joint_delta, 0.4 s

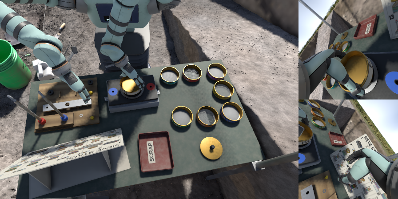R joints 135 73 -116 117 101 -40 45, 535 -133 941, 0 0 -100, 79 62 0, 50, tips 13 8 104, 17 71 105, 4 71 105. L joints 158 11 -135 116 133 -62 173, 427 55 845, 0 0 -100, -53 -85 0, 81, tips 13 19 99, 18 -95 101, 4 -93 103. Torso joints 143. Base. Camera 900 89 1587, -46 6 -89, 4 100 4

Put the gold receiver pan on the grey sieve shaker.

R498499499500497502501499t500500500i500500500m500500500 L499509503522442516495500t499490503i499511504m501509501 T501 B500500500
